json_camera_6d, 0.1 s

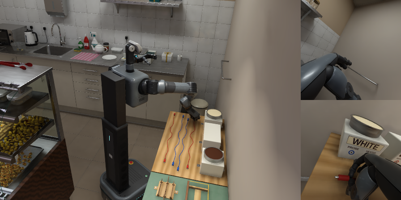R 413 181 2213, 8 72 69, 80 36 -47, 0, tips 18 36 107, 25 53 108, 6 45 64, -13 42 57. L 20 -390 2326, 85 45 -28, -53 72 -44, 96, tips 17 13 122, 29 -106 123, 6 -107 125, -18 -107 121. Base. Camera 1254, 3 -87 -49
{"right": {"position": [0.413, 0.181, 2.213], "rotation": [0.589, -0.589, 0.554, 0.804, 0.361, -0.472], "gripper": 0.000, "thumb": [0.018, 0.036, 0.107], "index": [0.025, 0.053, 0.108], "middle": [0.006, 0.045, 0.064], "ring": [-0.013, 0.042, 0.057]}, "left": {"position": [0.020, -0.390, 2.326], "rotation": [-0.004, -0.525, -0.851, -0.531, 0.722, -0.443], "gripper": 0.096, "thumb": [0.017, 0.013, 0.122], "index": [0.029, -0.106, 0.123], "middle": [0.006, -0.107, 0.125], "ring": [-0.018, -0.107, 0.121]}, "base": [0.000, 0.000, 0.000]}

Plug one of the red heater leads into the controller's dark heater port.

{"right": {"position": [0.404, 0.175, 2.190], "rotation": [0.704, -0.540, 0.461, 0.705, 0.453, -0.546], "gripper": 0.000, "thumb": [0.018, 0.038, 0.107], "index": [0.025, 0.050, 0.107], "middle": [0.006, 0.045, 0.065], "ring": [-0.013, 0.042, 0.058]}, "left": {"position": [0.019, -0.390, 2.326], "rotation": [-0.004, -0.525, -0.851, -0.531, 0.722, -0.443], "gripper": 0.096, "thumb": [0.017, 0.013, 0.122], "index": [0.029, -0.106, 0.124], "middle": [0.006, -0.107, 0.125], "ring": [-0.018, -0.107, 0.121]}, "base": [0.000, 0.000, 0.000]}
